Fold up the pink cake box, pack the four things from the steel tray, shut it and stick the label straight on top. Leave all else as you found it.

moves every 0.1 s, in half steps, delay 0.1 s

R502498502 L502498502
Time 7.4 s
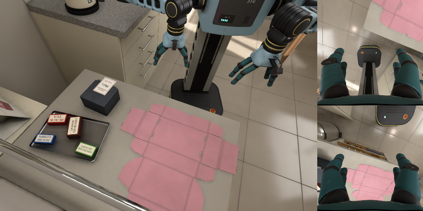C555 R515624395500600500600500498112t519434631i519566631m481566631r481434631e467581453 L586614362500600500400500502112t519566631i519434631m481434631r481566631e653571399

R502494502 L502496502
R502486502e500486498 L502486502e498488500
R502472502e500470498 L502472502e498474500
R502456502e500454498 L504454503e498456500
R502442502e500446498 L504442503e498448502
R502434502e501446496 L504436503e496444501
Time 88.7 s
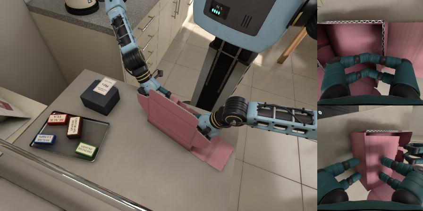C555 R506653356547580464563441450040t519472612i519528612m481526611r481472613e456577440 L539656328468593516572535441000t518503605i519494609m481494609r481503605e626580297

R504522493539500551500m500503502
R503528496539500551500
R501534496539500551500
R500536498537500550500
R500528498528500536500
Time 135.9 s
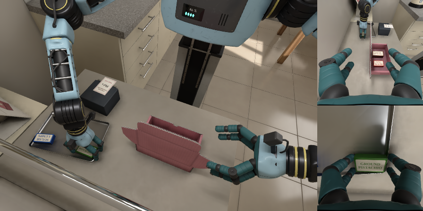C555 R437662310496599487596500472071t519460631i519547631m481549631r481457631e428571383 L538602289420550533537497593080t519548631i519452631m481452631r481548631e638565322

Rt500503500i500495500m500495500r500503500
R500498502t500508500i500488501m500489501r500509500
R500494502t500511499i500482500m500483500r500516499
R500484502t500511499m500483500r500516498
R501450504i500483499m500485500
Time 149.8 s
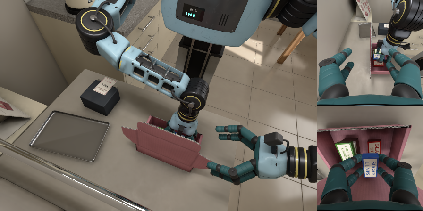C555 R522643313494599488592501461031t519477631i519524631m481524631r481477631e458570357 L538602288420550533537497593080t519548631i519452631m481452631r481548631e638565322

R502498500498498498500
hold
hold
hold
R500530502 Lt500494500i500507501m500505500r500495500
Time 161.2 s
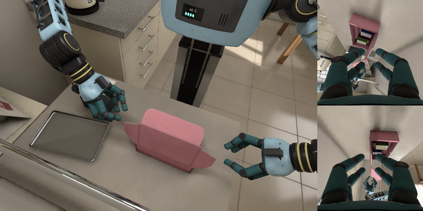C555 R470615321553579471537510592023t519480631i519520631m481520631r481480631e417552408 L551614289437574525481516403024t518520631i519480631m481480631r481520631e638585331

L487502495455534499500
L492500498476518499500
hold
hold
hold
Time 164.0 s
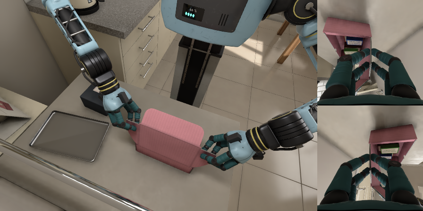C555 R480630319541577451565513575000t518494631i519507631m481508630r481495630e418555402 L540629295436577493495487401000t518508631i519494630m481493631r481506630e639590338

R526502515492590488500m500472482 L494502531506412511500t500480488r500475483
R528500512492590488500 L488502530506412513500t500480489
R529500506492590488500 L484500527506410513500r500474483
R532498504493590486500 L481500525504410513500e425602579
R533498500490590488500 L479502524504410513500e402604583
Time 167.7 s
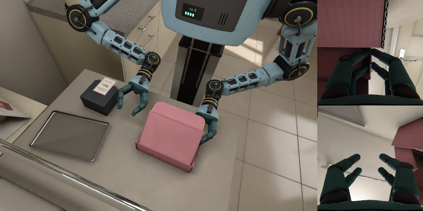C555 R473634337465523409590535474041t519471631i519528631m481528631r481471631e429592413 L539641313464513408593501463000t518507630i519494630m481494631r481507630e630611380

R460414372585482505500e462404433
R495424391585474503500e481420411
R532440419581466502500e501436394
R579464461575454501500e517454395
R612484491567448501500e531474396
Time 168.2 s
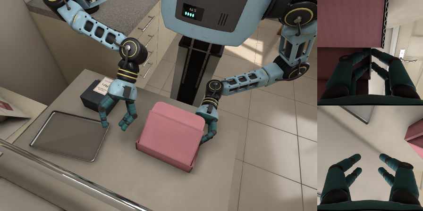C555 R469619314476570432589544515040t519472631i519528631m481528631r481471631e422573400 L539641313464513408593501464000t518507630i519494630m481494631r481507630e630612381

R632496514561444500500
R637502519559444499500
R639504521559444499500
R639504519559444499500
R639504519559444499500
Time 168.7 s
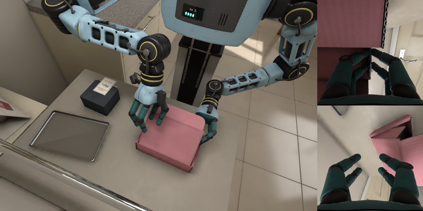C555 R497619317497593464572527564040t519472631i519528631m481528631r481472631e432570378 L539641313464513408593501464000t518507630i519494630m481494631r481507630e630612381

R637504519558444497500e607488403
R631512520553448498500e612492416
R615520517547454497500
R577536513531468498500
R539548508516484499500
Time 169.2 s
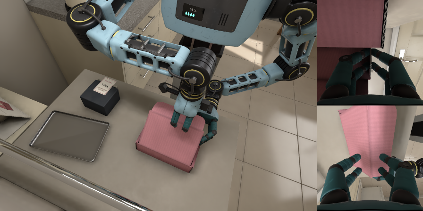C555 R524621321503600504541495591040t519472631i519528631m481528631r481472631e454568358 L539641313464513408593501463000t518507630i519494630m481494631r481507630e630611381

R511540504
R500522502
hold
hold
hold
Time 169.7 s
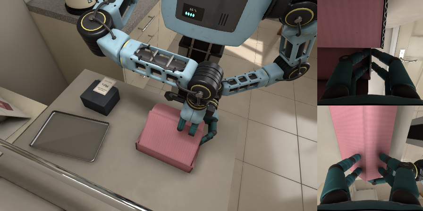C555 R527627322503600508537491592040t519472631i519528631m481528631r481471631e460571356 L539641313464513408593501463000t518507630i519494630m481494631r481507630e630611381

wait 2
L500500502t500490495i500515492m500515492r500485492
L501498504t500499500i500499500m500499500r500499500
L502498509t500502500i500498500m500498500r500502500
L505498515t500504500i500496500m500496500r500504500
L516494544t500509500i500491500m500490500r500509500
L535488562502504500500t500509499m500490499r500510500
L567484532516524499500t500506500m500493500r500506501
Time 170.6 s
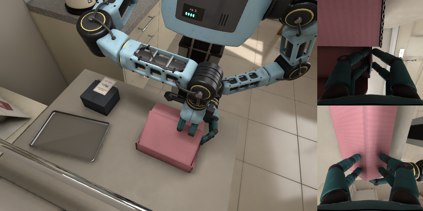C555 R527627322503600508538491592040t519472631i519528631m481528631r481471631e460571356 L540641315464513408593501464007t518512631i519490630m481489631r481511630e631611382

L591480473531544498500t500502500
L589478412546554495500i500498500e637332342
L566476381555550490500t500499500
L523474374554528482500
L486476383551508478500m500501500
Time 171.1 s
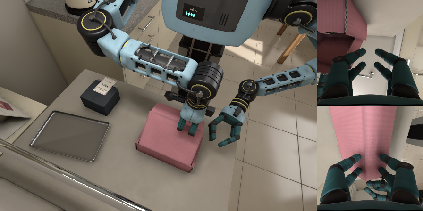C555 R527627322503600508538491592040t519472631i519528631m481528631r481471631e460572356 L555639309441534426580511441019t518518631i519483631m481482631r481517631e654585362

L459480390548494473500
Rm500499499 L445486387551488467500
L433492387558488467500
L417502402569496473500
R500500502 L408516431576504486500
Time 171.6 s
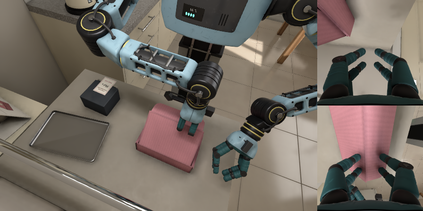C555 R527627322503600508538491592040t519472631i519528631m481528631r481471631e460572356 L549636283453568445584516448019t518517631i519482631m481483631r481517631e646584340

Rm500500501 L409532474580512506500
Ri500499500 L415544508580516520500
L423554530580518530500
L427556539575516533500
Rm500501500 L438556545565514531500
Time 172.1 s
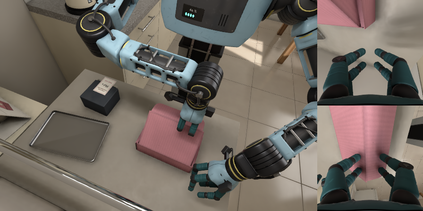C555 R527627322503600508538491592040t519472631i519528631m481528631r481471631e460572356 L531644277448585494579545458019t518517631i519482631m481483631r481517631e622593325

L451552550550510526500
L472544549529506516500
L490532543
L498518528504500501500
hold
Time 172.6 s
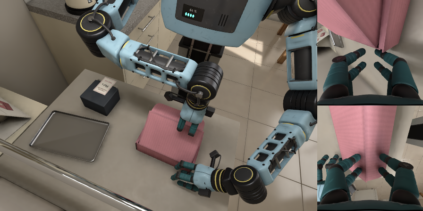C555 R527627322503600508538491592040t519472631i519528631m481528631r481471631e460572356 L521655287435572526566570473019t518517631i519482631m481483631r481517631e610600326

hold
hold
hold
R501508506485500505500 Lt500500501
R502516511471500511500
R502522511460500517500
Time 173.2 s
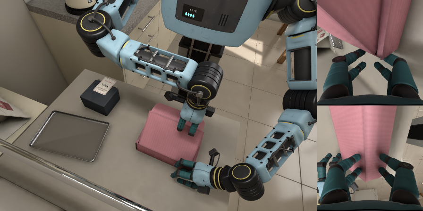C555 R527628322502600507538493592040t519472631i519528631m481528631r481471631e460572356 L522656288436572526567570473019t518517631i519482631m481483631r481517631e611600327

R502522509458500516500
R500522502462500515500
R497522495469500512500
R494522489480500508500m500499500 Lt500500499
R493522486m500499500
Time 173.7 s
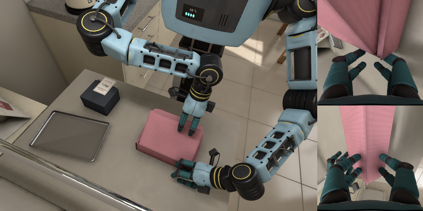C555 R527632322491598480537522590040t519472631i519528631m481529631r481471631e460571356 L522656289436572526567570473019t518518632i519482631m481483631r481517631e610600327

R491522484498500500500
R491522484502500498500
R495524493496500501500i500498500
R501528504487500506500 Lt501501500
R506530513478500508500m500498500
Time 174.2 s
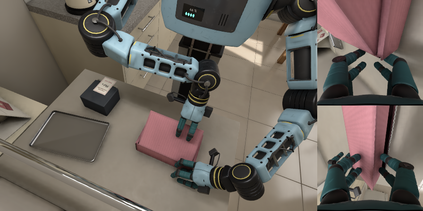C555 R526637319490597476536526590041t519472631i519529631m481529631r481471631e460572356 L522656289436572526567570473019t518517631i519482631m481483631r481517631e610600327

R507530518474500509500
R505528517476500509500i500497499r500501500
R505524515482500509500m500497500
R506514520502500500500t500501499i500496499 Lt500500501
R506506522522500492500
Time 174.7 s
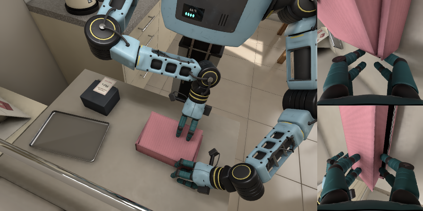C555 R527642322484591461534542584042t519471632i519529631m481529631r481470631e463575356 L522656288436572526567570473019t519518631i519482631m481483631r481517631e610600327

R506504520540500483500i500497499 Lt500499501
R503506515549500479500t500508499i500492499m500490498r500512498 Lt499499500
R502510511549500477500m500491498 L498498500
R501514506545500480500i500494499m500493498r500510498 L499496496
R501522506534500484500t500506499i500494499m500493498 L497496493
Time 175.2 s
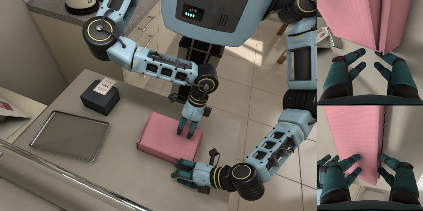C555 R529643325493598484537518591038t519472631i519526630m481526631r481472631e461577358 L522656288436572526567570473019t519517632i519482631m481483631r481517631e610600327

R501526506522500490500t500507499i500491498m500490498r500510498 L498496491
R501524504t500507499i500491498m500490498r500509498 L498496491
R501520504507500497500i500495499m500494499r500505499 L497496493
Rt500499500i500502501m500502500r500498501
Rt500492501i500511502m500511502r500489502
